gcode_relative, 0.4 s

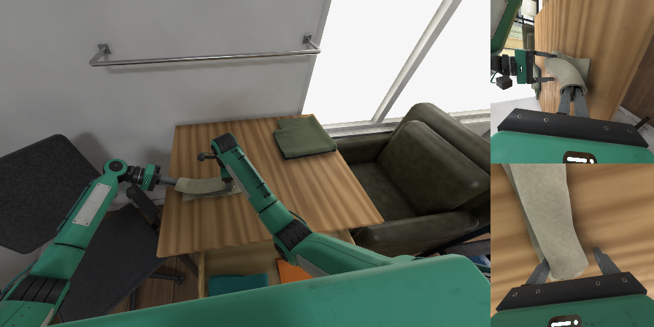R 619 -10 818, 3 0 -100, 100 0 3, 84. L 612 198 848, 0 -86 -51, 2 51 -86, 9. Base. Head -9 49. Camera 133 -10 1476, 65 -10 -75, -15 -99 0

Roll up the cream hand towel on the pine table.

T1 G91 G1 X0.0 Y0.0 Z0.0 A0.0 B0.0 C0.0 S83.6
T2 G91 G1 X0.1 Y-18.7 Z-5.6 A0.0 B0.0 C0.0 S9.2
